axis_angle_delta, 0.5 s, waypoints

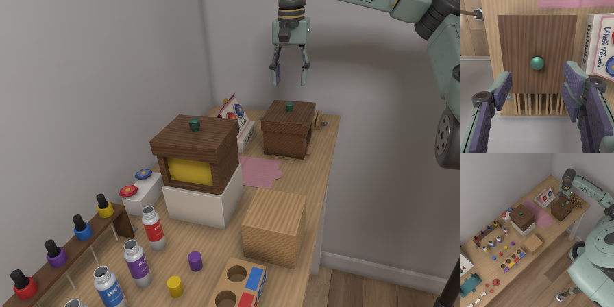R 592 -262 210, 0 0 -100, 100 -1 0, 60. Base. Camera 426 545 497, 35 -77 -53, -93 -36 -9

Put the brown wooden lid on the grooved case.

position: 0.0 0.0 1.5; rotation: 0.59 0.43 0.68 0.1
base: 0.0 0.0 0.0
